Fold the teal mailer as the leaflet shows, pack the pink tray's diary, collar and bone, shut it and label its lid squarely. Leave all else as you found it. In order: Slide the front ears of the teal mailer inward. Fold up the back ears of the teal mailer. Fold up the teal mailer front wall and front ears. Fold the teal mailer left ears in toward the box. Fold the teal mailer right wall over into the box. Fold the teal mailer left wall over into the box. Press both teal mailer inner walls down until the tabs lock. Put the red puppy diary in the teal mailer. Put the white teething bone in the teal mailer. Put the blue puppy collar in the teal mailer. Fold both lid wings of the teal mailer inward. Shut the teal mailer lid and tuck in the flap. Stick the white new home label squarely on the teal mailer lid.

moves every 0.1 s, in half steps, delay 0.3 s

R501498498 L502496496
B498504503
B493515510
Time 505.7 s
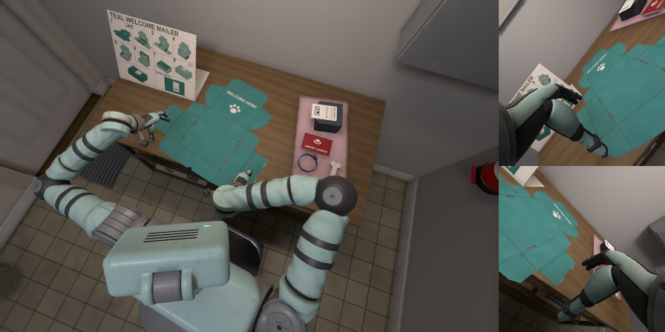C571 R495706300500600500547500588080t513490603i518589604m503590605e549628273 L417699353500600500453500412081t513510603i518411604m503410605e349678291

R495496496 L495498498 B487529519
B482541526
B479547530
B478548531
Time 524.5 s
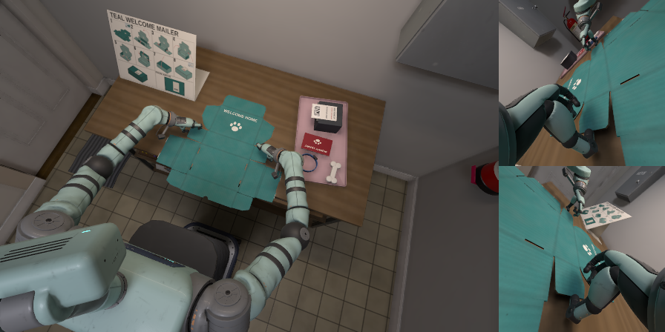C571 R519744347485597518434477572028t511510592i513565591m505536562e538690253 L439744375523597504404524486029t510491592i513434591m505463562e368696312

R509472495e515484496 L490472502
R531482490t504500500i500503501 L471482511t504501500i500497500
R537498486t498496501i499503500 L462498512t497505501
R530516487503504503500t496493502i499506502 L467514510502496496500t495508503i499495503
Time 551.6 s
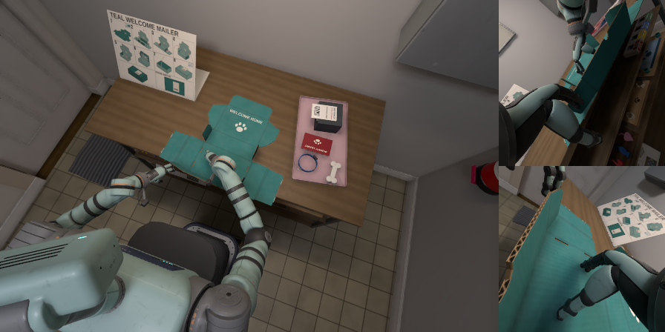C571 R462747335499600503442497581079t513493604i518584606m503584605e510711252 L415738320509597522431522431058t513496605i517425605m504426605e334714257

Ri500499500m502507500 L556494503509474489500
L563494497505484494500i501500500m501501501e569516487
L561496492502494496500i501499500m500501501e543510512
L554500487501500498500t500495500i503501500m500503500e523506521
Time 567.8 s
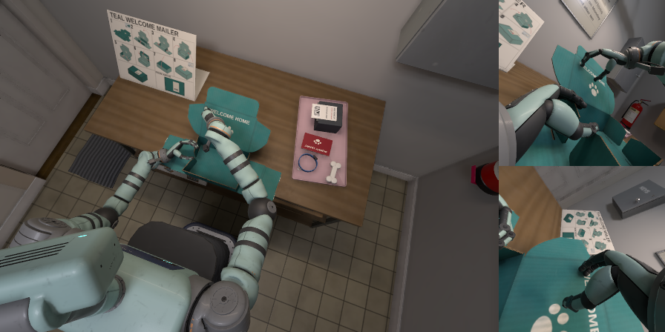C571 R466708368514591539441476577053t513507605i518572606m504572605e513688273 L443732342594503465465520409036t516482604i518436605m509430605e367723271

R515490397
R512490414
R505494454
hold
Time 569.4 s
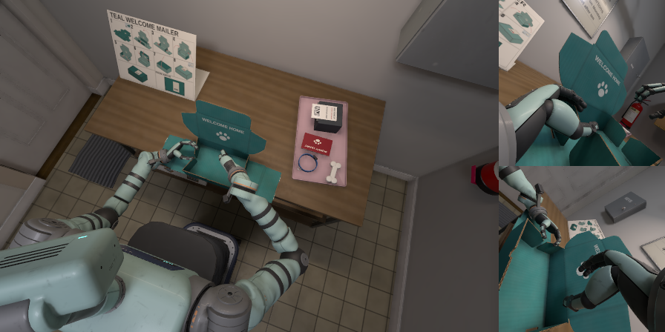C571 R485710321501592539443469576050t513508605i518571605m503571606e540702233 L443732341594503465465519408032t517480604i518436605m507436605e367723271

R572524427496496520500t500499500
R572526427497496521500e524436397
R569540434504498520500e494472405
R566558446512498518500e457528415
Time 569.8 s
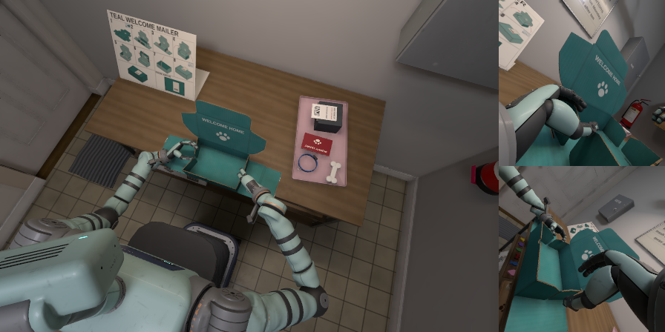C571 R499714306489592537445464575049t513508605i518570605m503571606e550694207 L443732341594503465465519408032t517480604i518436605m507436605e367723271

R562572455519500517500
R555582459525500518500
R553586460527500519500
R552588462527500519500
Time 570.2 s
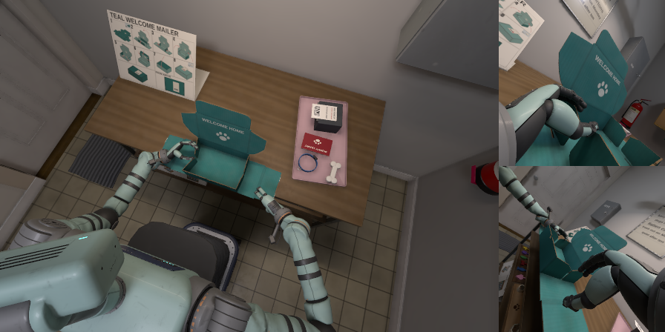C571 R516724289472588539450452572050t513508605i518570605m503571606e549689186 L443732341594503465465519408032t517480604i518436605m507436605e367723271

R541590472522500514500
R526590490516500509500e449556552
R508578512e455552566
R492558533e473534560
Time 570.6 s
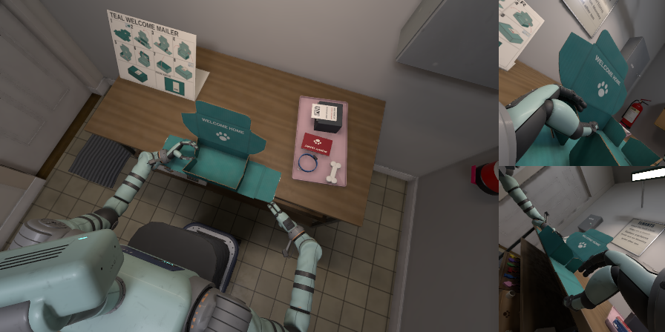C571 R528742280461573556459432560050t513508605i518570605m503571606e530706180 L443732341594503465465519408032t517480604i518436605m507436605e367723271

R482532545498500499500
R479506547
R483476534
R491448516498498499500
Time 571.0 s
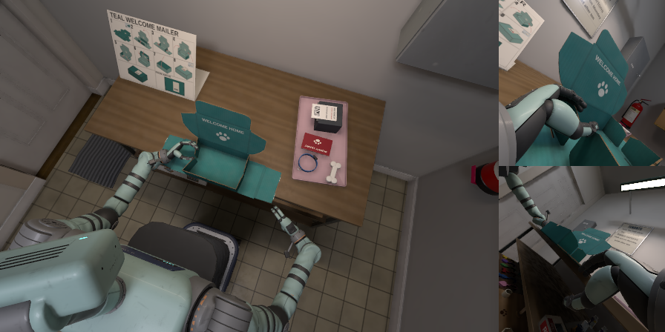C571 R532758281458567561462425555050t513508605i518570605m503571606e521716192 L443732341594503465465519408032t517480604i518436605m507436605e367723271

R492436508498496499500
R487436510500492500500
R481438513500488500500
R479442517498484499500m501501499
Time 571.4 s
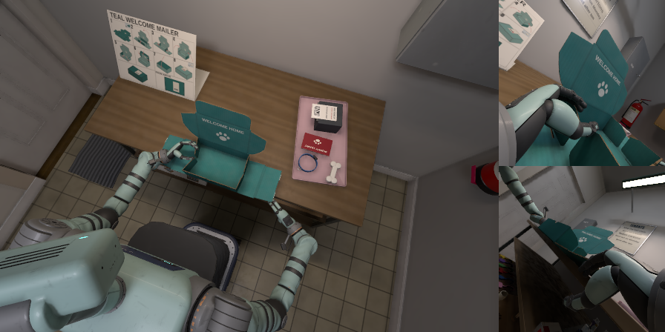C571 R529756288458567561462426555049t513508605i518570605m503570606e521717194 L443732341594503465465519408032t517480604i518436605m507436605e367723271

R485460513498488499500m501502499
R492484508
hold
hold
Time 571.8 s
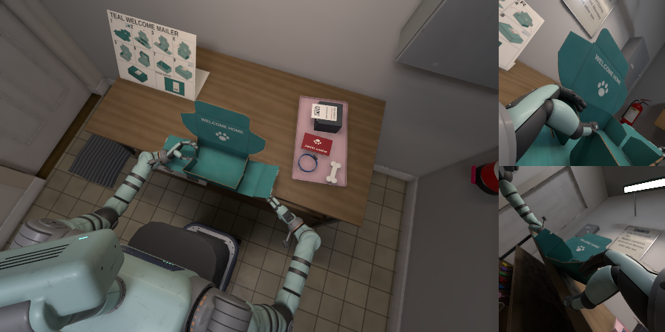C571 R525741290453568556457427552049t513508605i518570605m503569605e526714192 L443732341594503465465519408032t517480604i518436605m507436605e367723271

hold
Rm500502501
R496498505
R495498506
Rm499501500
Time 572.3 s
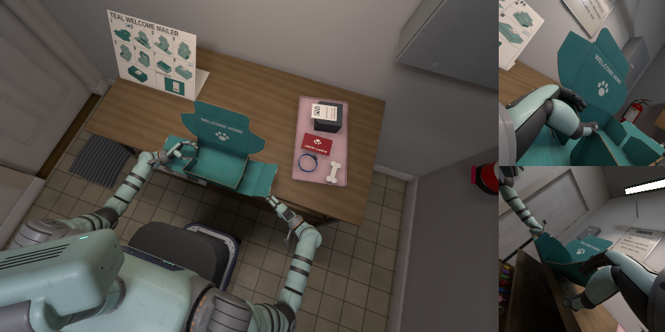C571 R525739290452568555456427552050t513508605i518570605m504571605e527713192 L443732341594503465465519408032t517480604i518436605m507436605e367723271

hold
Rm499500500
hold
R494492508500494500500
R481472518498484499500
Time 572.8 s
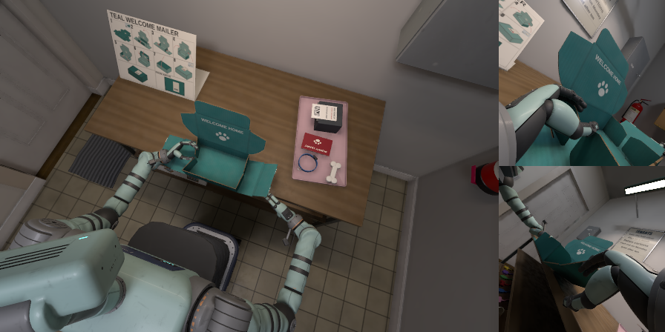C571 R524739290452568555456427552050t513508605i518570605m503571605e527713193 L443732341594503465465519408032t517480604i518436605m507436605e367723271

R469456530499476497500
R463456538497472497500m501501500
R461460544496470498500t500503500i500497500m501497500
R459464547498470499500t500505500i500496500m501498500
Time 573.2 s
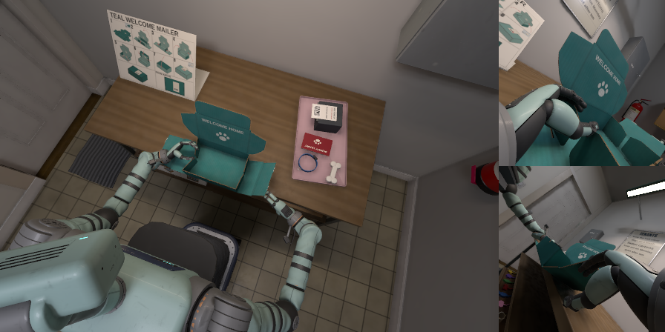C571 R522735292448568551452427548050t513508605i518570605m503571605e529713195 L443732341594503465465519408032t517480604i518436605m507436605e367723271

R456470550499472497500t501516498i500489499m500494499
R457478551497476497500t502527494i500482497m500491498
R457482553499482497500t500498500i500502500m500501500
R457488553
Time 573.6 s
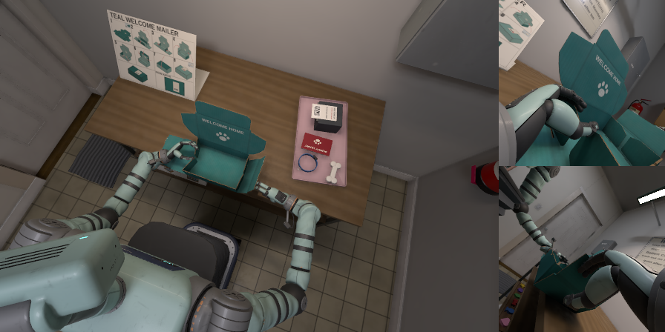C571 R513727301439569538441428537044t513511605i517567605m504568605e536709208 L443732341594503465465519408032t517480604i518436605m507436605e367723271

R456492548496496500500m499507501
R460494541491496500500m499505501
R465500535489496500500i500503500m500502500
R467510529491498496500m500499500
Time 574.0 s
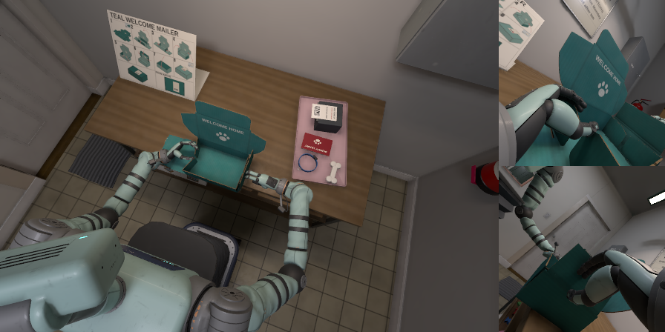C571 R503724312436571530436429530037t513516604i518565605m504566605e536708222 L443732341594503465465519408032t517480604i518436605m507436605e367723271

R469518526492500488500i500503500
R474524524493500482500m500499500
R480528520494502475500i500502500e503490517
R486530516499504469500e508490508
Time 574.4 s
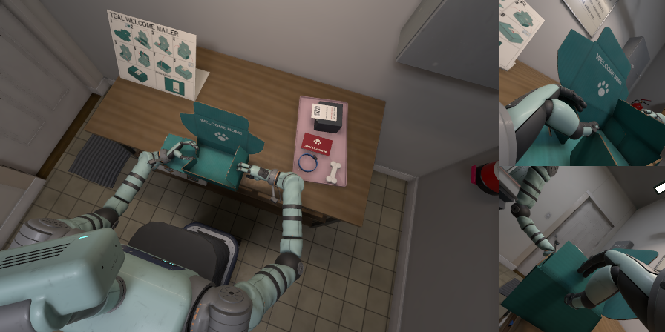C571 R496725319436574523434433533043t513511605i518567605m503568605e534707231 L443732341594503465465519408032t517481604i518436605m507436605e367723271

R491530511502504466500i500499500
R492526508500502465500
R495524506501502463500t500501500i500499500m500500501
R497522507501502463500t500506499i500497500m500498500
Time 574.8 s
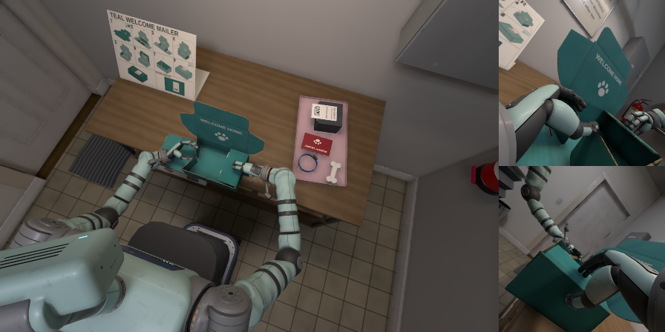C571 R493732322452585522423448536045t513511605i518569605m504568605e534706235 L443732341594503465465519408032t517481604i518436605m507435605e367723271

R498522505498500464500t500508499i500496500
R500522504498500464500i500495500m500498500
R500522504499498462500t500505500i500495500m500497500 L497512503
R501524503499498462500t500504500i500495500m500497500
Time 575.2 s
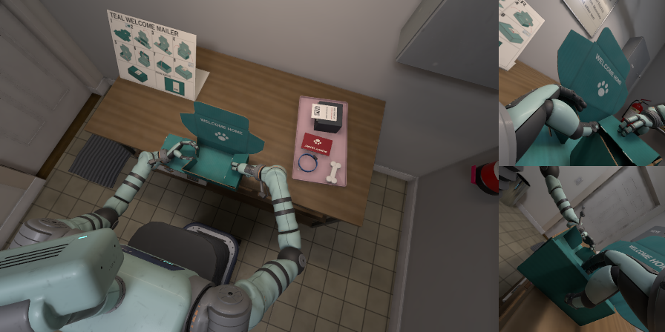C571 R493737323477594523412469536041t513514604i518568605m504568605e536704236 L443732341594503465465519408033t517481604i518436605m507435605e367723271

R501520503500498470500t500504500i500495500m500497500
R499510502500498485500t500496500i500498500
R499500502500500496500
hold
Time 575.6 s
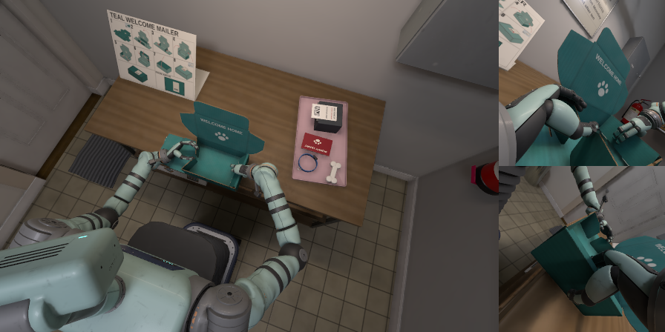C571 R494742324503597523407494535032t513520604i518564605m504565605e537701239 L443732342594503465465519408033t517481604i518436605m507435605e367723271

hold
hold
hold
R499500502t500502500i500501500m500498500
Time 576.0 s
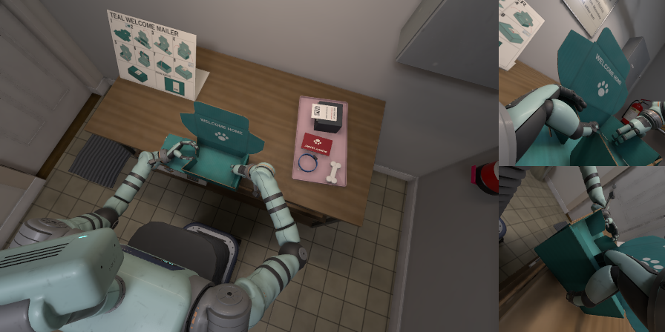C571 R494743324507597523406498535034t513517604i518563605m504564605e537701240 L443732342594503465465519408033t517481604i518436605m507435605e367723271

R499504502499500497500t500504500m500496500
R499508502500500496500m500496500
R500508500501498494500m500501500
R500508500t500503500 L497508503i500499500m497500500
R502504501501500498500 L497488503t495507500i500497500m497498500
R504502500503500499500 L497462503t496506500i500498500m498499500
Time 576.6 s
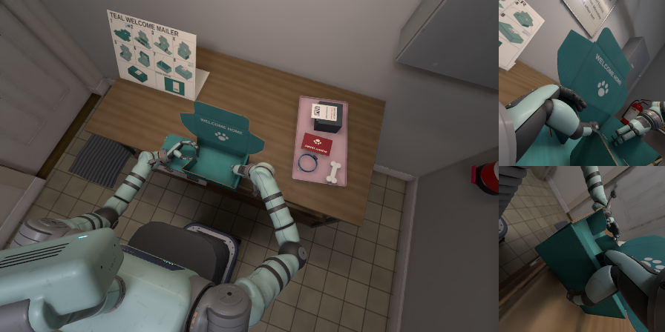C571 R494744324508597523406499535032t513519604i518564605m504561605e537701240 L443732342594503465465519408033t517481604i518436605m507435605e367723271

R507500499504500500500t500502500 L498438499t497509500i500494500m498495500
R506498496504500502500t500502500 L495424498501502503500
R507498494504500502500 L477432498512504508500
R506500496504500502500t500500501 L458448501522506514500
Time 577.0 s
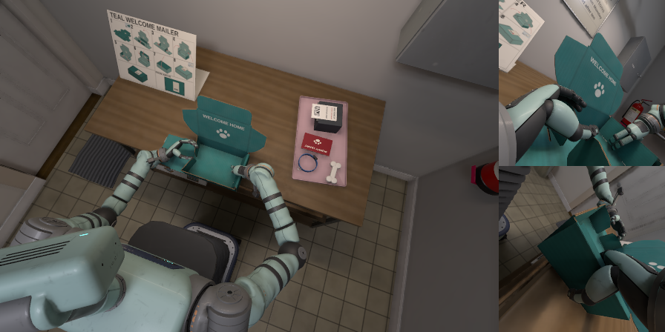C571 R495745324510596524406501534030t513521604i518565605m504564605e537702239 L443729342594503465465518408039t514486604i518434605m505434605e365723271

R503502497504500502500t500508498i500493499m500497499 L455464504526506516500t500501500
R501506498t502519493i499486497m500493498 L459476504528506517500
R501508498503500499500t503528488i499481495m500490497 L468484499529508517500
R499508497t503523490m500492498 L478490495529508519500
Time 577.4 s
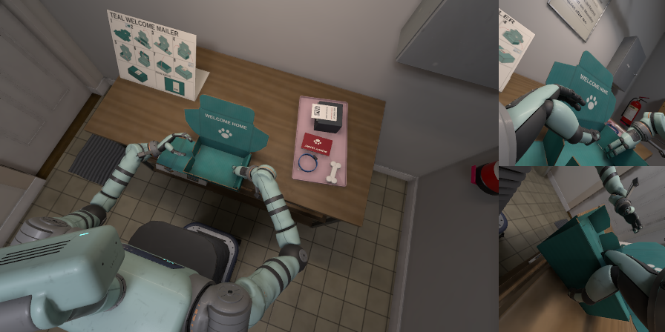C571 R496746324509596527406499534030t513522604i518565605m504564605e537702237 L438715342592513463461523411049t513492604i518430605m504430605e355720274

Rt503520492i500487497m500493499 L483492494527508519500
Ri500487497m500493499 L484490493527508519500
Rt504520491i500487496m500493498 L486490492527506519500
Rt504521490i500486495m500492498 L486492492529506517500
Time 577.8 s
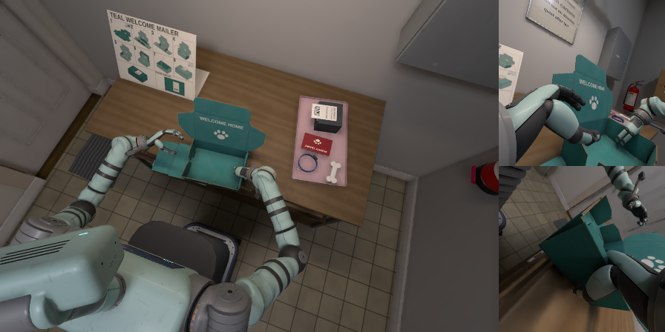C571 R496747324509595529406498534010t513533601i517555603m504557603e537703236 L430712342587533463453535419050t513492604i518429605m504430605e348716277

Rt504522490m500492498 L486492492529508517500
L486492492527508519500
L485490493527508519500
L486490492527508519500
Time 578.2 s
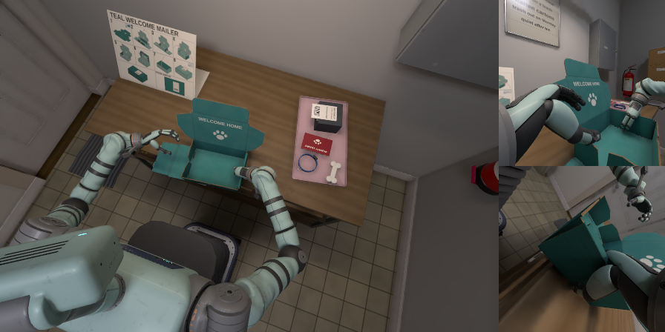C571 R496747324509595529406498534009t512533602i517553604m503555603e537703237 L427712341579552469443544430050t513492604i518429605m504430605e343713278

Ri499486496m500492497 L486492492529506519500
L486492492525506518500
L494494495515504511500
L499496497
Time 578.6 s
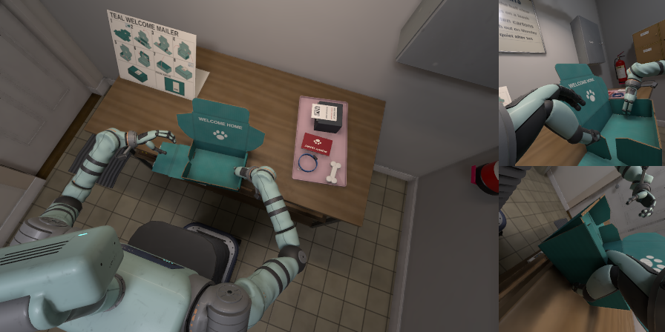C571 R496747324509595529406498534008t512533602i518553604m503555604e537703237 L423711340569569477433548444050t513492604i518429605m504430605e338710280

R503506499
hold
hold
hold
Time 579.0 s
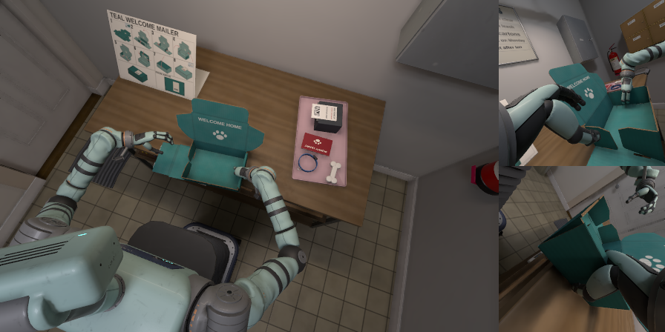C571 R496746324509595529406498534008t512533602i518552604m503554604e537703237 L421710339562577484427549452050t513492604i518429605m504430605e336708280

L503498497
Rt505523489m501492496 L504498495
hold
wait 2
L486506476514500508500
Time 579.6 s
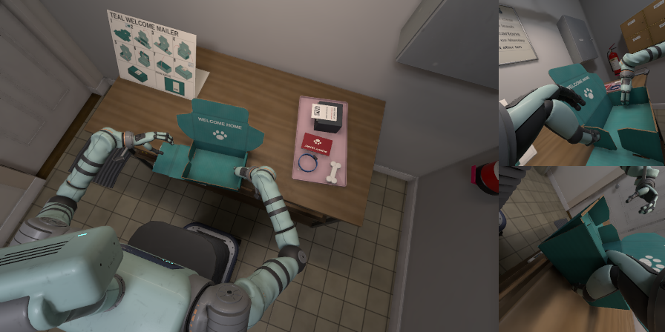C571 R496746324509595529406498534007t512533603i518552604m503554604e537703237 L421710339562577484427549452050t513492604i518429605m504430605e336708280

L471516452525498518500
L464520442528498521500e468504433
L464520442528498521500e474504430
L465522445528498521500e477502424
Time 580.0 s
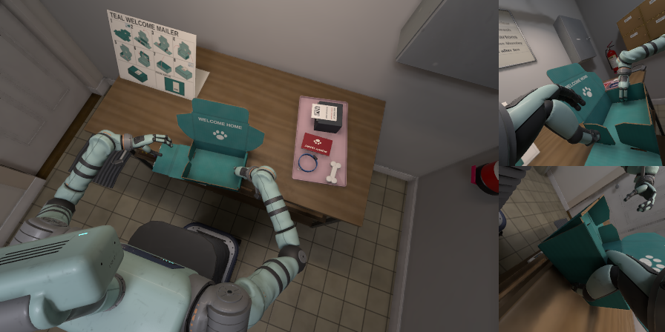C571 R496746324509595529406498534007t513533603i518551604m504553603e537703237 L419712336558580490425549455050t513492604i518429605m504430605e334708278

L462526448529498519500e481502415
L451546458524498504500
Rt505522490i499488495m500492496 L440566473519498487500
L436578487512500477500e521512409
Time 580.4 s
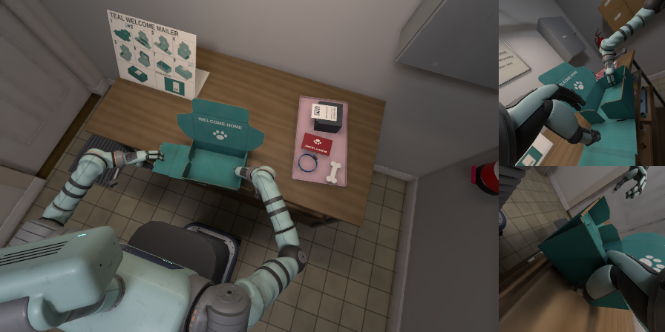C571 R496746324509595529406498534007t513533603i518552604m504553603e537703237 L410717324545589510419545463050t513492604i518429605m504430605e328709261

L433582492512502473500e536518435
L434582497513500471500e543522458
L437580498512498473500
L455582502509500480500
